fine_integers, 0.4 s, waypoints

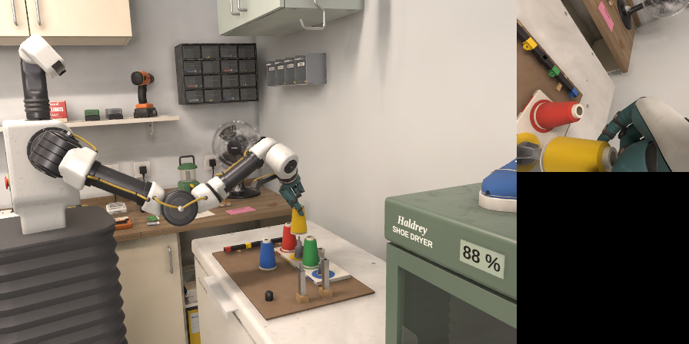R 673 -291 170, 43 -13 -89, 29 96 0, 20, tips 15 22 124, 16 69 125, 7 45 63, -10 42 56, -22 42 51. Base. Camera -88 -1364 545, 49 85 -19, 86 -51 -4
67336,-29073,16978,3977,26484,-892,2008,1508,2194,12421,1626,6879,12540,679,4524,6272,-1035,4236,5608,-2188,4170,5055,0,0,0

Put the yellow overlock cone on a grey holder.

67405,-28865,13746,4006,26352,-765,418,1717,4326,11845,1826,4737,11880,682,4446,6322,-1057,4257,5584,-2151,4170,5047,-4,-13,0
